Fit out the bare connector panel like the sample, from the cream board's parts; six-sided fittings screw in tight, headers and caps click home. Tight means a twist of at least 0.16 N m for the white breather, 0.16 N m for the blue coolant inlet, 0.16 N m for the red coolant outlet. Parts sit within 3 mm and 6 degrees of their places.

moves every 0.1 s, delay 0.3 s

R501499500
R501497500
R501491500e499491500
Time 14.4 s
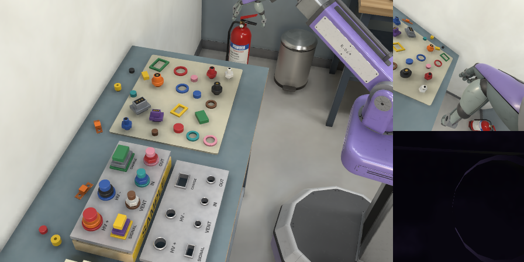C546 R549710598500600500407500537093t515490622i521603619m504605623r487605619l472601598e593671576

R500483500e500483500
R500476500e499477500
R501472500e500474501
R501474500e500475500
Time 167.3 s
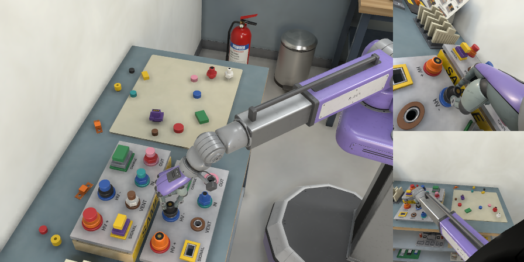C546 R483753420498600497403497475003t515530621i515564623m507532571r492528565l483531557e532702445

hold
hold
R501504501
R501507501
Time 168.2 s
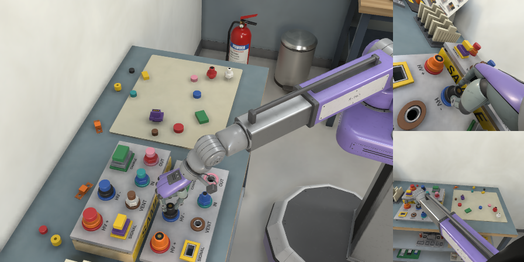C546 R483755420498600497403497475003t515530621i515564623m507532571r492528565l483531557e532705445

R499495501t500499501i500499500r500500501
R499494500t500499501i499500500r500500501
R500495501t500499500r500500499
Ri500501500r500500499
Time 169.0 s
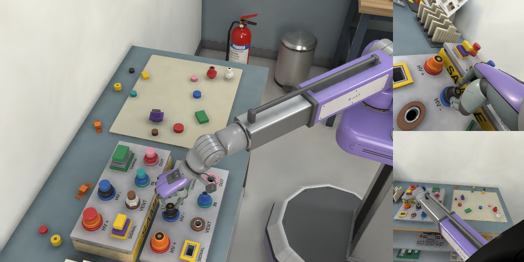C546 R483754420498600497403497475007t515527621i515566623m507532571r493528565l483531557e532703445

Rt500499501m500502510r499503506l499500505
Rr500502506l500501503
R501495501m500503505r500501503l500501502
R501489501r500500504l500502506
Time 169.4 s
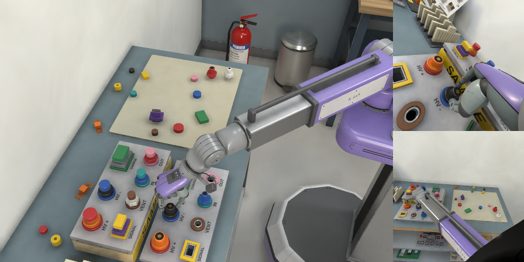C546 R483754420498600497403497475015t515522621i515572623m507532577r492529571l483530562e532703445

R501482501m499502503
R501478502
R503478510500499500500t500499500i500501500
R505482524500498500500t500496500i500504500
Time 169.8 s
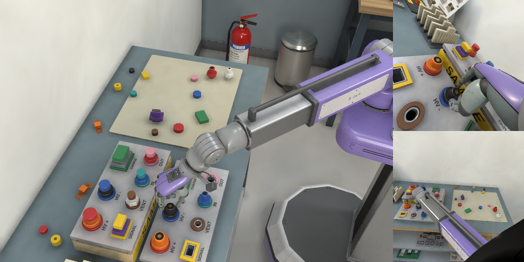C546 R483751420498600497403497475016t515523622i515572623m507535585r492531577l482532568e532700445

R508486540500497500500t500492500i500508500
R511489554500496500500
R513492563500495500500t500496500
R514494567500494500500
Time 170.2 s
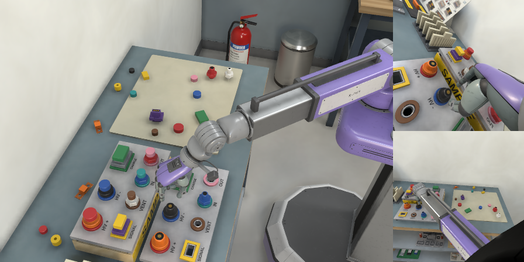C546 R484744425498600497404497474018t515522622i515573623m506537587r492531578l482533570e533695449

R514496567501494499500
R514497567501494499500
R514498567501495500500
R514498567501495500500
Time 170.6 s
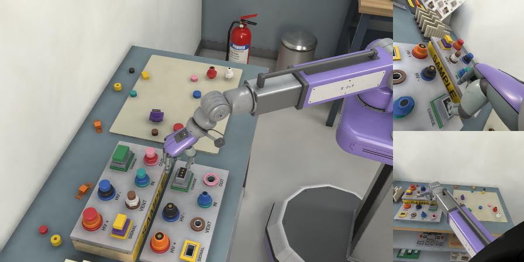C546 R488741449498600497406497467028t515516622i515580623m506537587r492531579l482533570e538692472

R514499567501494499500
R514500567501494499500
R514500567501495500500
R514501568501495500500
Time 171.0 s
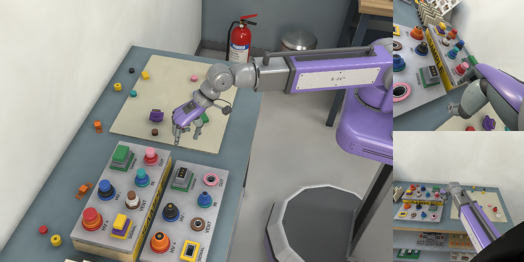C546 R494740477498600497409497459028t515515622i515580623m506537587r492531579l482533570e544692497

R514501567501494499500
R514502567501494499500
R514503568501494499500
R514503567501495499500
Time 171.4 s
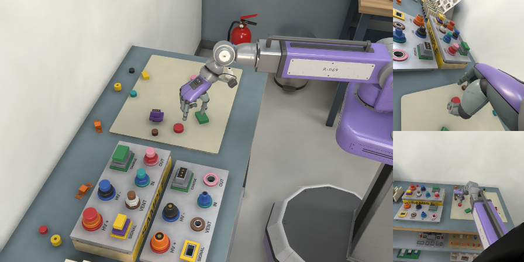C546 R499740505499600498412498452028t515515622i515580623m506537587r492531579l482533570e548692522

R514504567501495499500
R514505568501494500500
R514506567501494500500
R514507567501495499500
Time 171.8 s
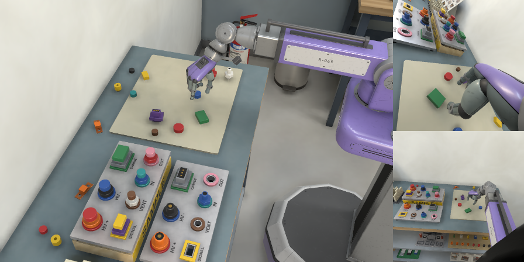C546 R505742533500600498417499445028t515515622i515580623m506537587r492531579l482533570e550693545

R513507563501495499500
R511508557501495499500
R510509548501496499500
R508510538501497499500
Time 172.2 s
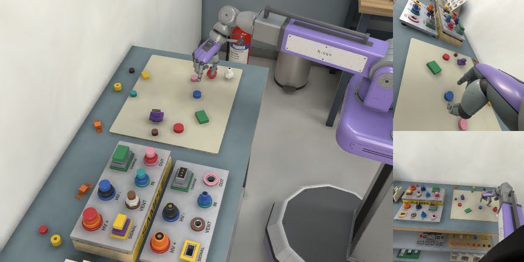C546 R510744561499600498421499438028t515515622i515580623m506537587r492531579l482533570e552695570

R506510526501498500500
R504509515
R502506507
hold
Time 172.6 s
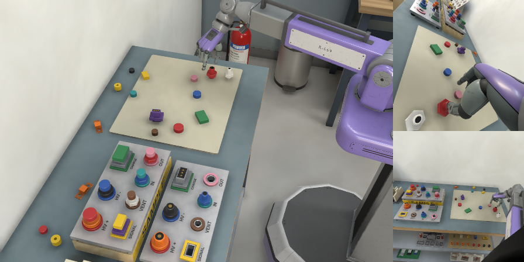C546 R514749583500600499426499433028t515515622i515580623m506537587r492531579l482533570e553699591

hold
hold
hold
hold
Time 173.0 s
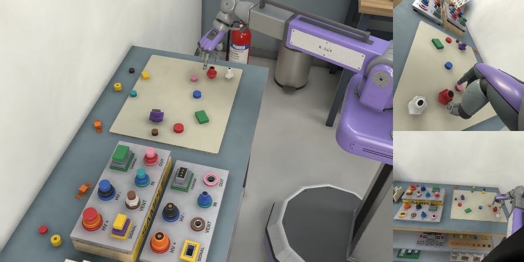C546 R515751586500600499426500433028t515515622i515580623m506537587r492531579l482533570e553700592

R501499499
hold
R501500499
hold
R501499500500499500500
R501499500
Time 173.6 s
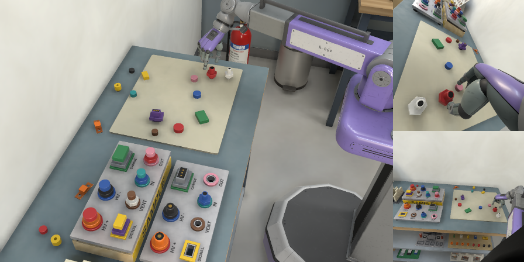C546 R515751586500600500426500433028t515515622i515580623m506537587r492531579l482533570e553700592

R503501500
R504503500
R504504501
R503504501
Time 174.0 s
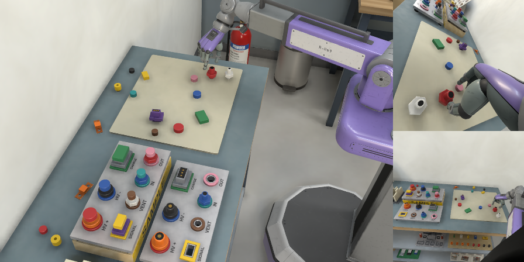C546 R515751585500600500427500432028t515515622i515580623m506537587r492531579l482533570e553701592

R502509500
R502514499t500503500i500504500
R501515500t500506500i500501500
R501513500i500496500
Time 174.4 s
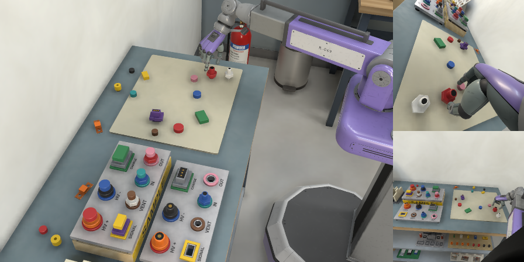C546 R516753586500600500427500432028t515515622i515580623m506537587r492531579l482533570e554702592

R501510500t500502500i500491500
R501506500
Rt500502500i500494500
Rt500499500
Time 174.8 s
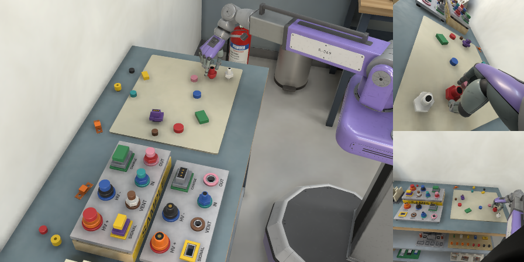C546 R516760586500600500427500432022t515521622i515578623m506537587r492531579l482533570e554707592

Rt500502500
Rt500502499i500494499
Rt501511498i501486498m501499497r500500497l501499498
Rt501517495i502480496m501498496r500499496l501499496
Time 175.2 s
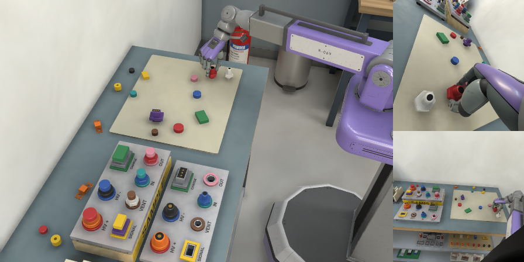C546 R516761586500600500427500432019t515520622i515572623m506537587r492531579l482533570e554708592

Rt502523494i503478495m500498496r500499496l502499496
Rt502522494i503480495m500498496r500499496l502499496
Rt502518495i503482496m500498496r500499496l501499496
Rm500499496r500499496l501499496
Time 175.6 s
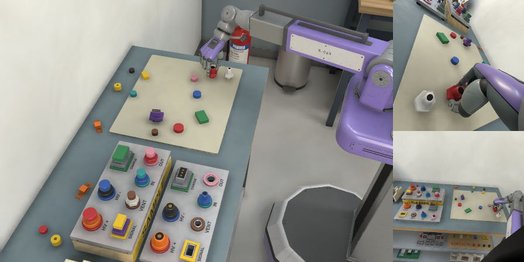C546 R516761586500600500427500432015t515521622i515568623m507535583r492530575l483531567e554708592

R501494500t502523493i503478494m500499496r500499496l501499496
R501488499i503477494m500499496r500499496l501500497
R500484492m500499496r500499496l500500498
R500483481m500499496r500499496l500500498
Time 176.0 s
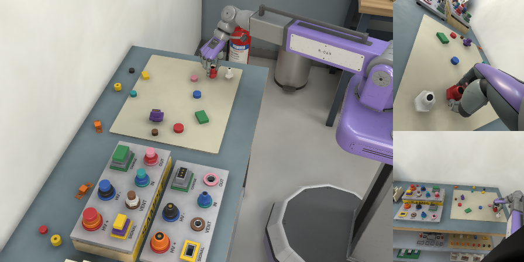C546 R516760586500600500427500432014t515522622i516568623m506533578r492529571l484530561e554708592

R500483465m500499496r500500496
R500483449
R499485439500499500500m500500497r500500497l500501499
R499488435
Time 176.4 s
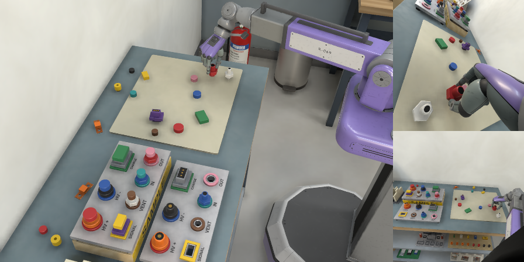C546 R516755580500600500426500432014t515522622i516568623m507532574r492528568l484530558e554704589

R499490433499499500500
R499491433
R499492432t503523493m500500499r500501498
R499494433499499500500
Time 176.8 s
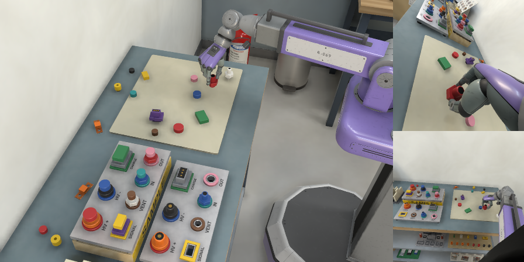C546 R516749555500600500427501432013t515522622i516568623m507532571r492528565l483531557e556699568

R499495432
R499495433499499501500
R499496432
R499497433
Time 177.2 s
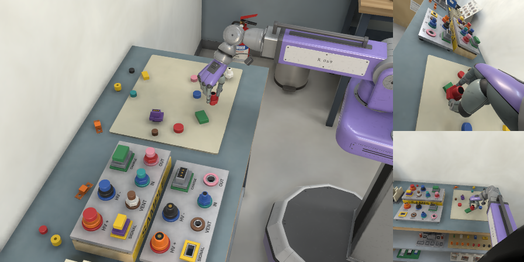C546 R515746523501600500428501431013t515522622i516568623m507532570r492529564l483531556e557696539

R499498432499499500500
R499498432
R499500433
R498501435499499501500
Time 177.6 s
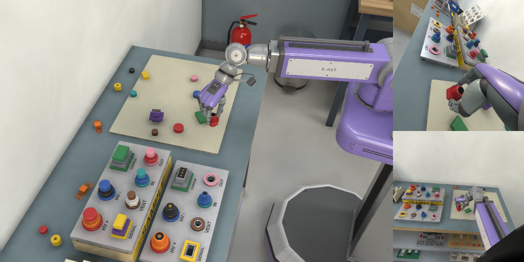C546 R515745498500600500428501430013t515522622i516568623m507532570r492529564l483531556e557695522

R498503440
R499504446
R499507456
R499508466499499500500
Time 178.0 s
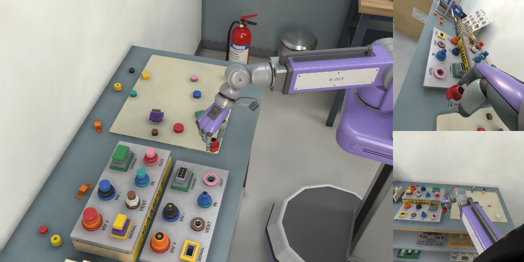C546 R514746470500600500429501429013t515522622i516568623m507532570r492529564l483531556e556695500

R500509478
R500508490
R500505497
hold
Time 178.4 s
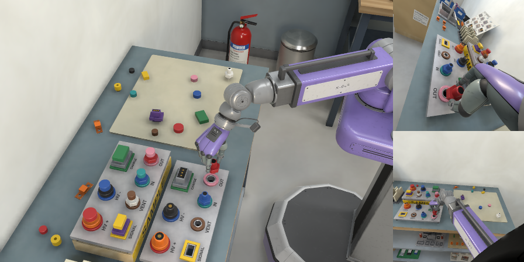C546 R514749453500600500430500429013t515522622i516568623m507532570r492529564l483531556e555698484

hold
R501499501
hold
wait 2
R500499502
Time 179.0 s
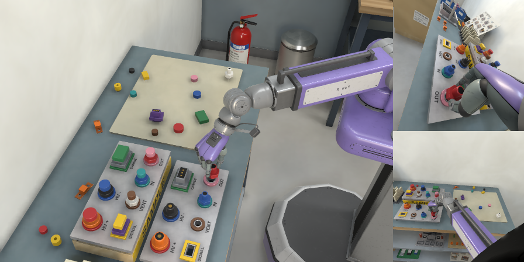C546 R514751451500600500430500428013t515522622i516568623m507532570r492529564l483531556e554700482

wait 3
R501500500
R500502500
R499504500
R498504501
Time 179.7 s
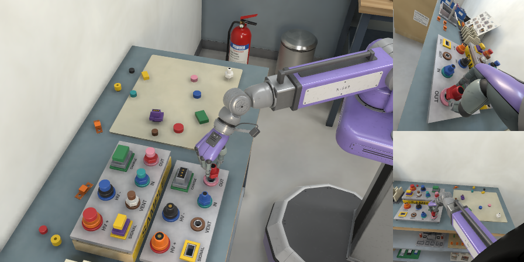C546 R514751452500600500430500428013t515522622i516568623m507532570r492529564l483531556e554700482

R499504501
R499503500499500500500
R500502500
R501501501
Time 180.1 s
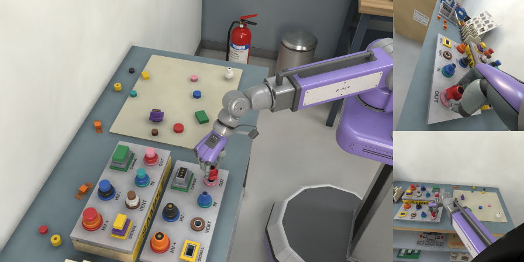C546 R513753451500600500430500429013t515522622i516568623m507532570r492529564l483531556e554702482

R501502501
R501503501
R500503501
R501503501
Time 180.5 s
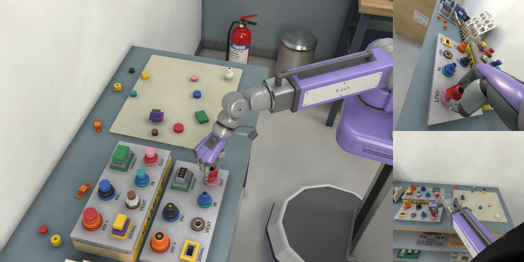C546 R513754451500600499430499428013t515522622i516568623m507532570r492529564l483531556e553703482

R501504500
R501503500
hold
hold
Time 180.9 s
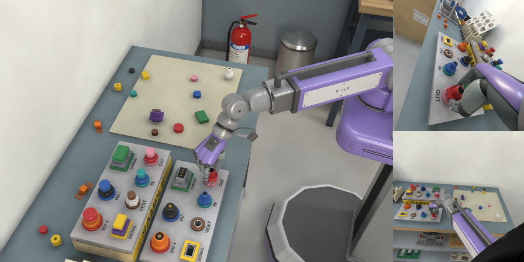C546 R513756451500600499430499428013t515522622i516568623m507532570r492529564l483531556e553704482

R501500501500517500500
R501501501500534499500
R501501502500546500500
R501501502501552500500
R501501502501555500500
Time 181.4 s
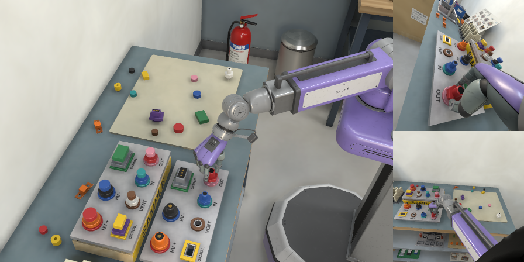C546 R513756451501600499420500440013t515522622i516568623m507532570r492529564l483531556e557704479

R501500502501556500500
R502500502501556500500
R502501502501556500500
R502501502501557500500
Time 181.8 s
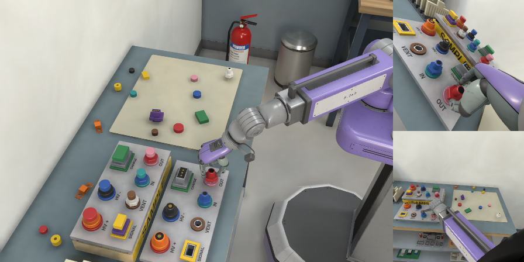C546 R513757452501600499400501499013t514522622i516569623m507532570r492529564l483531556e562704468

R502500501501556500500
R502500501501556499500
R502501501501554499500t503517495i502482496
R502500501501546499500t501506499i500494499
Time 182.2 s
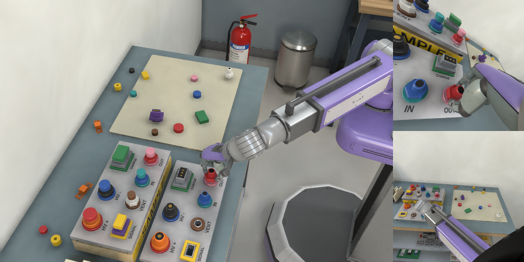C546 R513757452500600498429501571013t515522622i516568623m507532570r492529564l483531556e557704450

R502500501500535499500t500499500i500501500r500500501
R501500501500523499500r500500501
R501500501500513499500i500501500r500500499
Rt501500500i500501500r500500499
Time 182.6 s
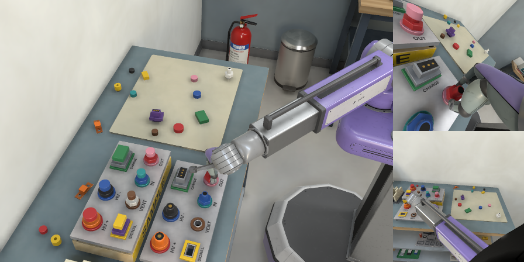C546 R514757452499600500495500600014t516521622i516569623m507532570r492529564l483531556e541705439

Rt501498500i500503500
Rt501494500i500508500m500500504r500500503l500500503
Rt500492500i499509500m500501507r499501506l499500505
Rt499496500i499506500m500503510l499501510
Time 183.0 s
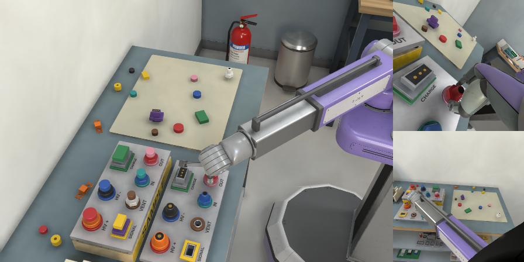C546 R514757452499600500518500598017t515519622i516571623m507532570r493529565l483531557e534705438

R501499500t499500500m500503509l500501506
R501499499t500502500m500502509r500501503
R500499498500496499500r500501503l500501502
R500499499500482499500t500501500m500501503r500501503
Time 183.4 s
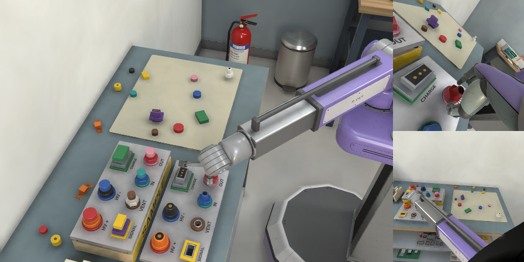C546 R514757452500600500518500598029t515513622i515580623m507534579r492530571l482531564e534705438

R500499501500467500500m499501502r499501503l500501502
R501499501499454501500r499501503l500501502
R501499501499446501500l500500504
R501499501500442501500r500500502
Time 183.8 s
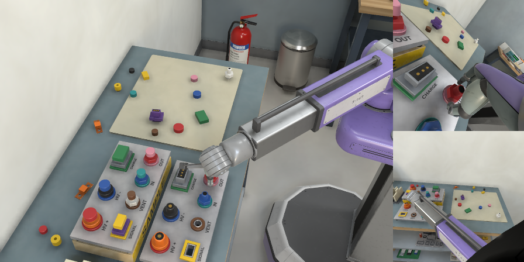C546 R514757452501600500501500600028t515515622i515580623m507536586r492531575l482532566e540705439

R501499501500442501500
R501499501499442501500
R500499500499441501500
R500499500499441501500
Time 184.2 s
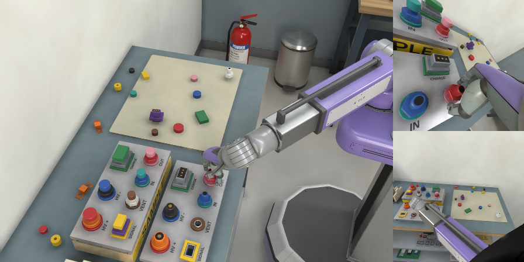C546 R513757452501600500439501579028t515515622i515580623m506536587r491532578l482532569e554705447

R500499501499442501500
R500499501498443501500
R500499501498444501500
R500498501498443501500
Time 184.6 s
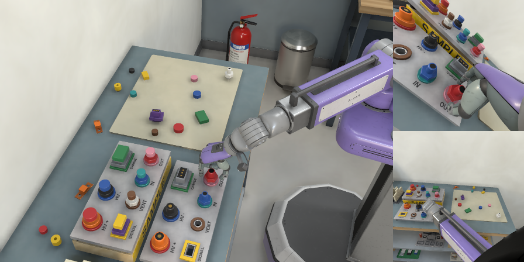C546 R514757451502600501400502509028t515515622i515580623m506536587r491531579l482532570e563704465

R500498501498443501500
R500498500498441500500
R500498500498441500500
R500498500499441499500
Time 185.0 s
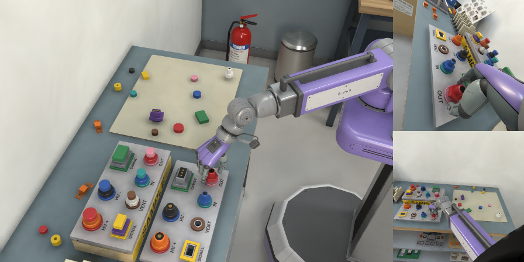C546 R514757451501600501432501427028t515515622i515580623m506536587r491531579l482532570e551705483

R501499500499442499500
R501499500499441499500
R501499501499442499500i500501500
R501499501500451499500t500504500i500498500
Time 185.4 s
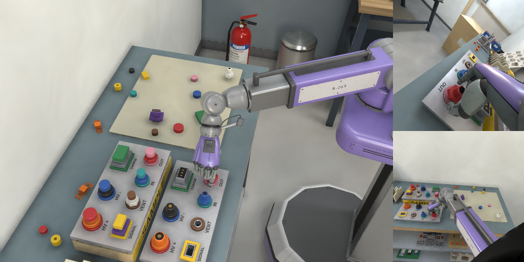C546 R514757451499600501498501400028t515515622i515580623m506536587r491531579l482532570e535705485

R501498500500462499500t500507500i500494500
R501498500500475499500t500509500i500491500
R501499501500486499500i500492500
R501499501500494499500t500500499i500501500m500500499r500500499l501500500
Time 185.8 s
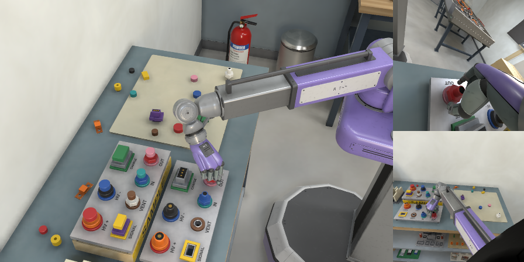C546 R514757451499600499569500428028t515516622i515580623m506536587r491531579l482532570e516705476

R501499500t501507497i501496499m501499496r500499496l501500497
Rt501516495i501487498m501498496l502499496
Rt501518495i501484497m500498496r500499496l502499496
R501498500500502500500t501524493i502480495m500498496r500499496l502499496
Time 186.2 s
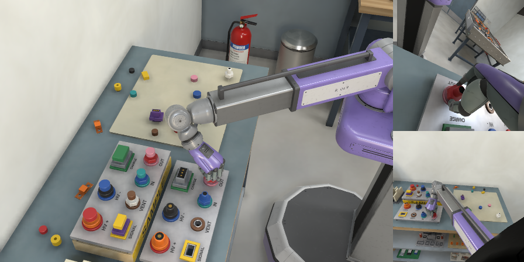C546 R514757451500600499585499447018t515521622i516572623m506536587r491531578l482532570e512705471

R501499500500515501500m500498496r500499496l501499496
R501499500500532501500t502524493m500499496r500499496l501499496
R501499500500547500500m500499496r500499496l501499496
R501499500500554500500m500499496r500499496
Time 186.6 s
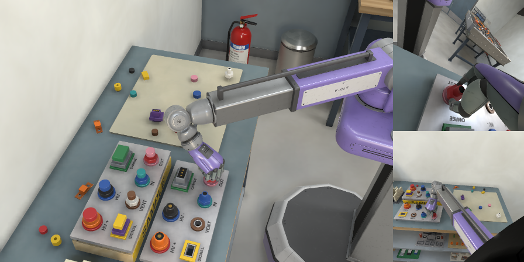C546 R514757451501600499585499447014t516523621i516569623m506534582r491530574l483531565e512705471

R501499501500558500500m500499496r500499496l500500498
R501499501499559500500m500499496r500499496
R501499501499559500500
R501499501500559501500m500500497r500500496l500501499
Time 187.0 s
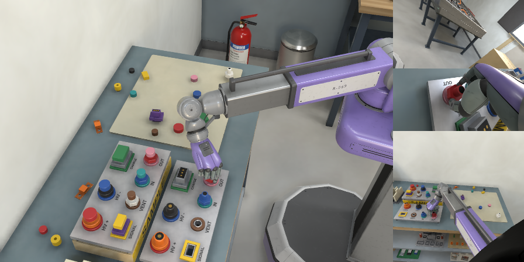C546 R513757451500600500531500405013t515523622i516569623m507532576r492529569l484530559e528705484

R501499501501558501500
R501499501500558501500
R501499501500557501500t504523493i502479495m500501498r500500497
R502499501501555501500
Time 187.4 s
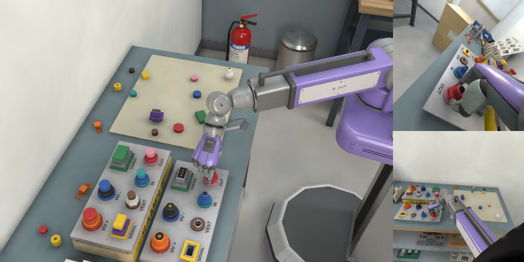C546 R513757451501600500459500409012t514523621i516570623m507532572r492528567l483530558e545705485

R502499500501556501500
R501499501501558501500
R501499501501559501500t504520493r500501498
R501499501502559500500
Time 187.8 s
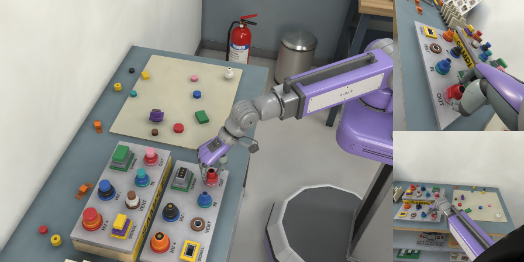C546 R514757451502600499403501476012t514525621i515571623m507533570r492528565l483531557e563705471

R501499501502559500500
R501499501501559499500
R501499501501558499500
R501499501501557499500t501518495i503480496
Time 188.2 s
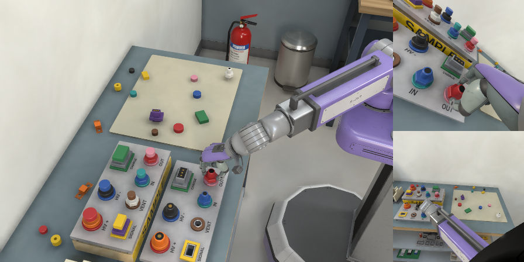C546 R514757452500600498412501547012t516525621i515571623m507533570r492529564l483531556e561705457

R502499500501550499500t500508498i501492499r500500499l501500500
R502499500501539498500t499500500i500501500r500499500l501500500
R501499501501525498500r499500500l500500501
R501499501500515499500t499500500i500501500r500501500l500500501
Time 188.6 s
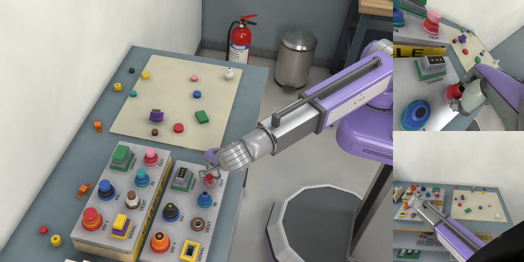C546 R514757452499600499484501599012t517525622i515571623m507533570r492529564l483531556e541705439

Rt501500500
R500499501500502500500t501498500i500502500r500500499
Rt501493499i500506500m500500503r500500502l500500502
Rt500491499i500507500m500500507r499501507l500500506
